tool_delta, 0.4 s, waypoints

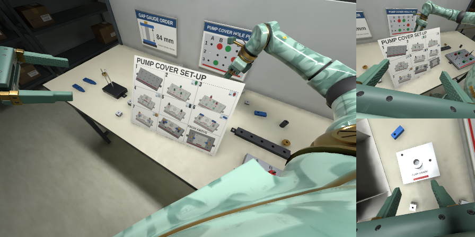R 218 393 525, -35 93 15, 51 5 86, 64. L -261 192 257, 78 44 44, 45 9 -89, 110. Base. Camera 1391, 0 80 59, 100 0 0

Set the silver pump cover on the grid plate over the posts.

R555483505497499494500 L500500500500500500500 B500500500
